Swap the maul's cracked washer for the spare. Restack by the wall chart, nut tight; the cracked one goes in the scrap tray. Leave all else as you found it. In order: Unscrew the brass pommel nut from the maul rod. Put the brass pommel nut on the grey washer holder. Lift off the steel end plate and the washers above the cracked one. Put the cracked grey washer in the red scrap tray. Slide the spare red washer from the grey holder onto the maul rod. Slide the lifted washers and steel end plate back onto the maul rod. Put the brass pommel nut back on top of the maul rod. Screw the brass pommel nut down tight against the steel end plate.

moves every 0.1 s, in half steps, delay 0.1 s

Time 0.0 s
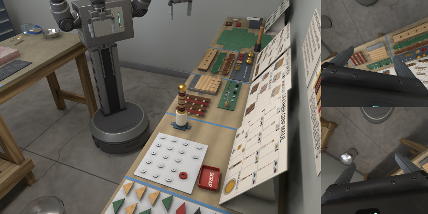C537 R422615571500600500586500552110e359527597 L527602595500600500586500552110e500543653

hold
B500500495
B500500481
R498500499 L498500499 B500500463
L495500496 B500500448
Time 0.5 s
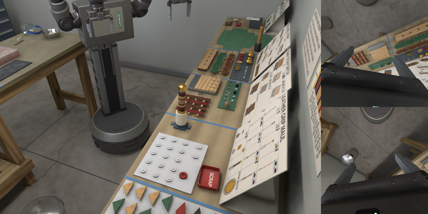C537 R416615570500600500588500547110e354527599 L523602588500600500588500547110e499543647

R493500496 L493498494 B500500439
L495498497 B500500436
B500500440
B500500449
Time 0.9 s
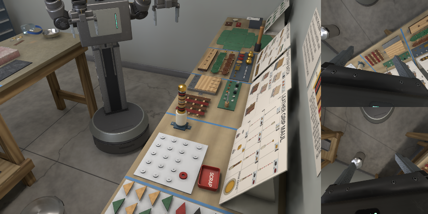C537 R394615567500600500595500530110e340527608 L502602565500600500595500530110e490543628

B500500462
B500500481
L504500502 B502500494
R506500502 B507500501
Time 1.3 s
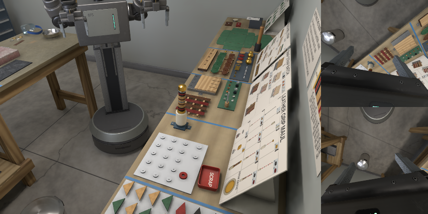C537 R385615568500600500597500523110e334527612 L493602558500600500597500523110e486543621

R506500500 B514500501
B521500501
B529500500
B536500500
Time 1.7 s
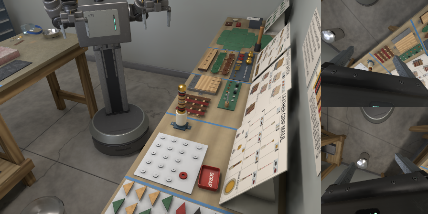C537 R388615560500600500597500523110e337527603 L496602550500600500597500523110e488543613

B541500500
B547500500
B553500500
B557500500
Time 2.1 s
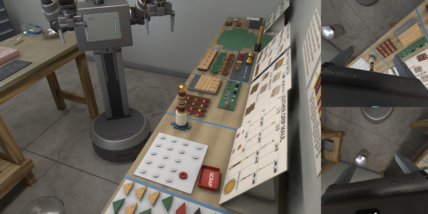C537 R393615540500600500597500523110e341527584 L501602531500600500597500523110e493543593

B561500500
B564500500
B569500500
B570500500
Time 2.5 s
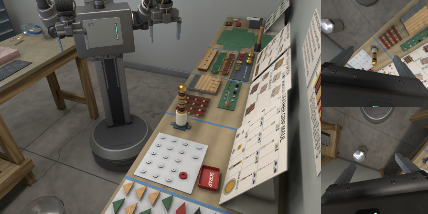C537 R399615513500600500597500523110e348527557 L507602503500600500597500523110e499543566

B570500500
B572500500
B571500500
B572500501
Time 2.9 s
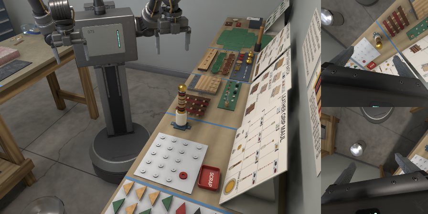C537 R406615482500600500597500523110e355527526 L514602472500600500597500523110e506543535

B569500501
B567500500
B565500500
B561500500
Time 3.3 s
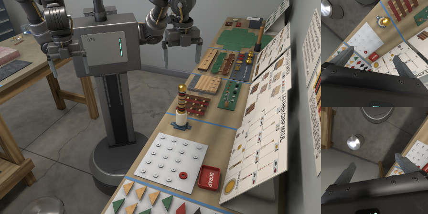C537 R413615453500600500597500523110e362527497 L521602444500600500597500523110e513543507

B557500500
B552500500
B546500500
L500498506 B540500500
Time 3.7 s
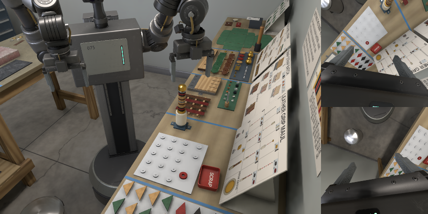C537 R419615430500600500597500523110e367527475 L527602421500600500597500523110e518543485

B534500500
B528500500
B521500500
B514500500
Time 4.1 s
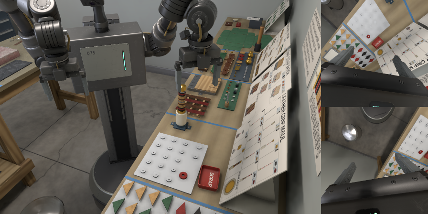C537 R422615418500600500597500523110e370527463 L530602409500600500597500523110e522543472

hold
B502500504
B500500513
B500500525
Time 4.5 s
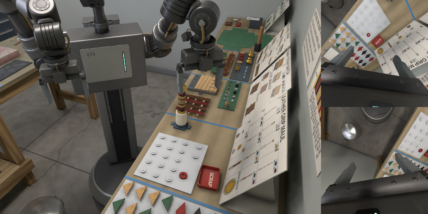C537 R423615417500600500597500525110e371527460 L532602409500600500597500525110e523543472

B500500536
L506502500 B500500546
R504500500 B500500556
B500500563
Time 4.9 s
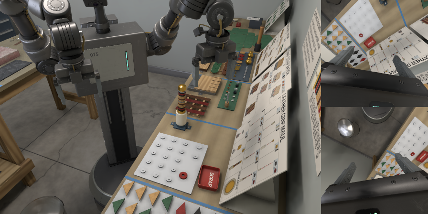C537 R439615416500600500593500537110e382527453 L547602423500600500593500537110e530543485

L501498504 B499500570
R502500502 B499500574
B500500577
B501500579
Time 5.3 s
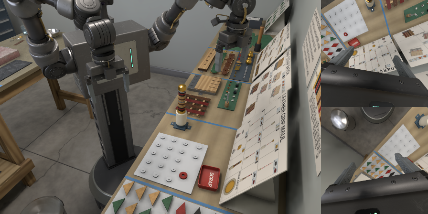C537 R464615422500600500582500557110e400527444 L568602453500600500582500557110e538543509

B500500577
B500500574
R497498501 B500500569
B500500564
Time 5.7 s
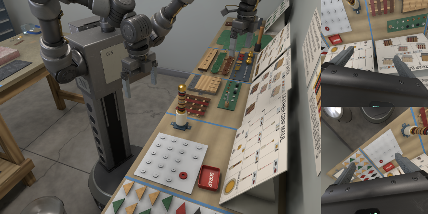C537 R488615432500600500567500574110e421527439 L583602486500600500567500574110e540543533

B500500555
B500500546
B500500536
R497500497 L498498496 B500500525
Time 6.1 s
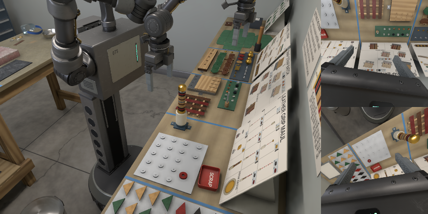C537 R502615441500600500556500583110e434527438 L588602508500600500556500583110e539543549

B500500513
R496500496 L497500494
hold
hold
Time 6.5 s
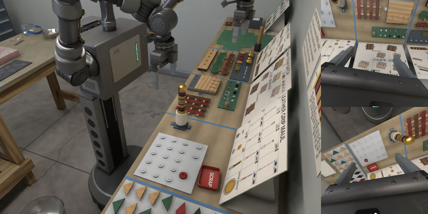C537 R504615443500600500554500584110e436527438 L588602511500600500554500584110e538543551

hold
hold
R501500501500546500500e508516460 L493508502497506500460
R500500500500592500500e520536425 L487516499493514499460
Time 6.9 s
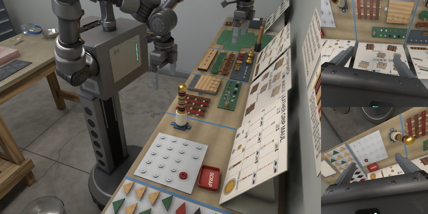C537 R504615443500600500564500577110e437528435 L587603511500600499555501583110e539543553

R499500499500612500500e530548412 L482524496489522497460e523498580
R499500499500614500500e527542434 L474532495484530496460e526502592
R500500500500614500500 L467534496482532496460
R500500503500614500500 L465534499482534496472
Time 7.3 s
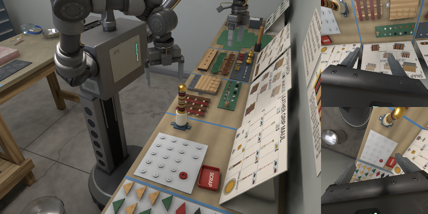C537 R504615442500600500600500504110e441537421 L582609510502599489571506570064e545544571

R499500504500612500500 L465534499482534496500
R499500501500612500500 L466536495483534497500
R500500497500612500500e506504497 L466536492483534497500
R500500497500614500500 L465538494483534497500
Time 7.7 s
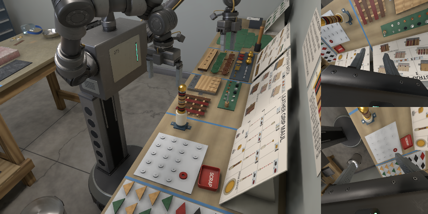C537 R504615442500600500570500428110e443539419 L575617509500597477586512549050e550550585

R499500501500612500500 L466536498483534497500
R500500503500612500500e506506494 L465536499483534497500
R500500500501612501500e497496506 L465536496482534496500
R500500500500612500500 L465536496482534496500
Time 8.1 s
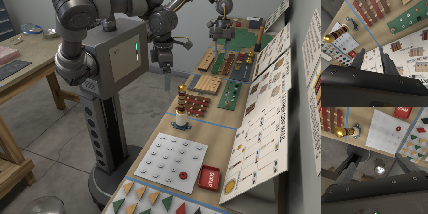C537 R504615443500600500494500400110e444540418 L567625508495594465596514524050e555558595

R500500500500614500500e503502497 L463536498483534497500
R500500500500614500500e499496501 L465536496483534497500
R499500499500612500500 L465536496483534497500
R499500499500612500500e501504499 L463536498483534497500
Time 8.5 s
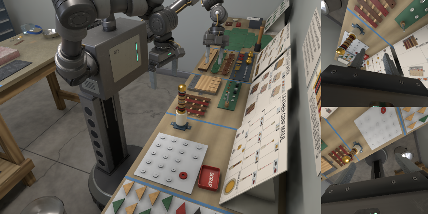C537 R504615442500600500422500438110e444540417 L560633507488589456599513497050e559566602

R500500500500612500500e497498506 L463536498483534497500
R500500503500608500460 L463536498482536496500
R503504508500574500460 L463534501482534496500
R509510514500540500460 L463536501483534497500
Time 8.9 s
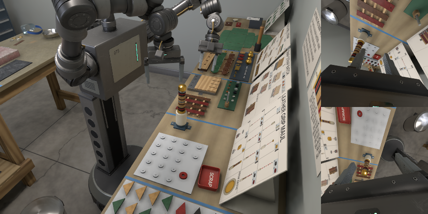C537 R504615443500600500400500505109e445541417 L552640507478583449595508471050e562574606

R516514524500526500460e523502511 L465536499483534497500
R520520534500528500460 L466534498483532497500
R522522538500532500470 L473526499487524499500
R522522541500534500500 L480518500490518499500
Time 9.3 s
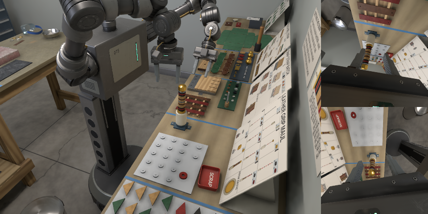C537 R508619450500600500404500526051e451542420 L545647507467578446587502450050e564581608

R523522539500534500500 L489508500496510499500
R523524539500534500500
R523522539501536499500 L500500500500500500500
R523522539501536499500
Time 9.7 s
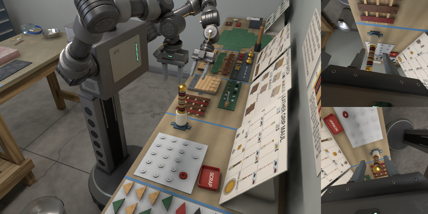C537 R513624458500600500414500551050e460546423 L543649507465577446584500446050e565583608

R523522539500534500500
R525524541500534500500
R525522541501536499500
R523522539501536499500e533514526
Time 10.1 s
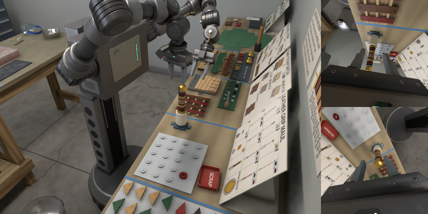C537 R518629467500600500430500571050e468550428 L544649507465577446584500446050e565583608

R522522538500534500500
R519522535500530500500
R516516529500524500500
R512510520500518500500
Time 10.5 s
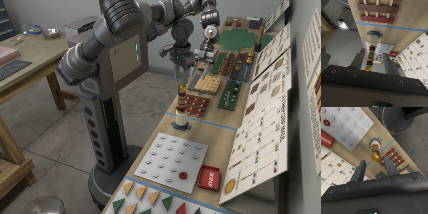C537 R522633474500600499447500585050e475552434 L544649507465577446584500446050e565583608

R506506508
R501502501501502499500
hold
hold
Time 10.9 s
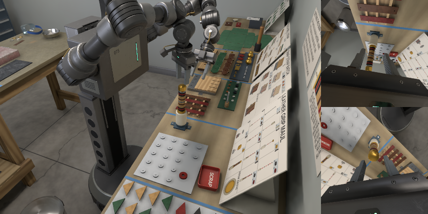C537 R523634475500600500451500587050e476553434 L544649507465577446584500446050e565583608

R499512499
R499526499
R499532496
R499532496
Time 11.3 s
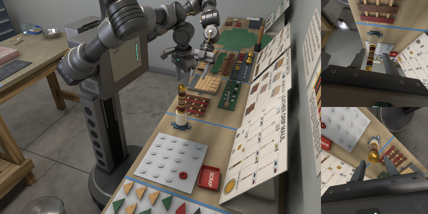C537 R523638475500600500451500587050e477556433 L544649507465577446584500446050e565583608

R497528497
R499522499
R500514500
R500508500
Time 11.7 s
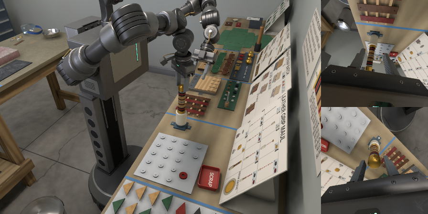C537 R523643474500600500451500587050e479559431 L544649507465577446584500446050e565583608

hold
hold
R500500500500500500460
R500500500500500500460
R500500500500500500460
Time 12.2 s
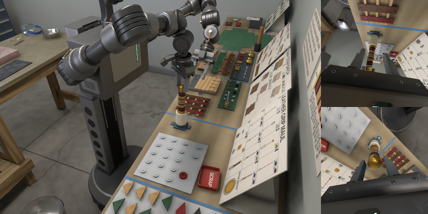C537 R523644474500600500451500587043e480559431 L544649507465577446584500446050e565583608

R500500500500500500460
R500500500500500500490
R500500500500500500490
R499500501500492500490
R499500501500454500500e493488507
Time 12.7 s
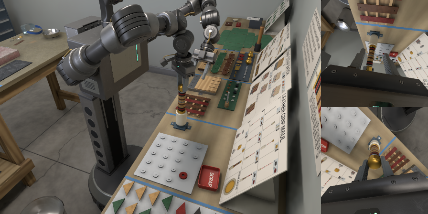C537 R523644474500600500450500587034e480559431 L544649507465577446584500446050e565583608

R499500499500412500500
R500500500500390500500
R500500500500384500500e490480513
R500500500500386500500
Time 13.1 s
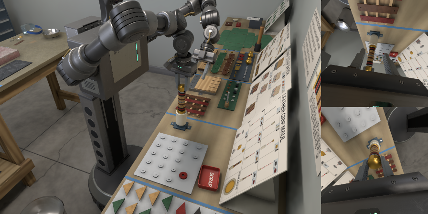C537 R523644474500600500409500541034e478555434 L544649507465577446584500446050e565583608

R500500500500386500500
R500500500500388500500e489480517
R500500500500388500500
R499500499500386500500
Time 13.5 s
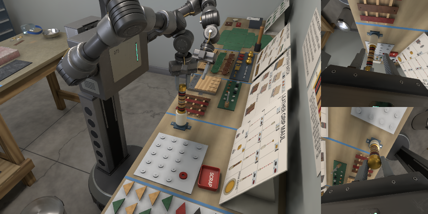C537 R523644474500600500409500459034e475551437 L544649507465577446584500446050e565583608

R500500500500388500500
R500500500500386500500e489480520
R500500500500386500500
R497500500500386500500
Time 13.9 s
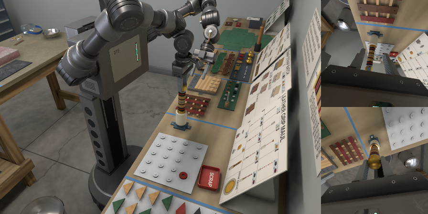C537 R523644474500600500469500405034e473548441 L544649507465577446584500446050e565583608

R500500500500386500500
R500500500500386500500e488482521
R500500500500386500500
R500500500500388500500
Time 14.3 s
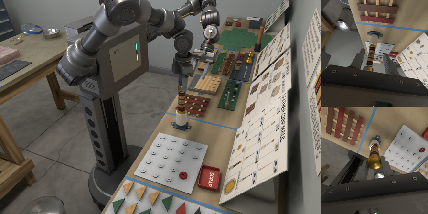C537 R523644474500600500551500414034e471544445 L544649507465577446584500446050e565583608

R500500500500388500500e489484523
R500500500500386500500
R500500500501386501500e496494507
R500500500501386501500e499500499
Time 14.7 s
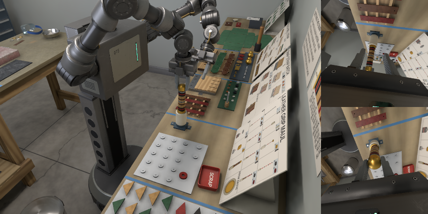C537 R523644474500600499598500479034e470542449 L544649507465577446584500446050e565583608

R500500500500394500500e501502493
R499500499500432500500
hold
R500500500500496500500
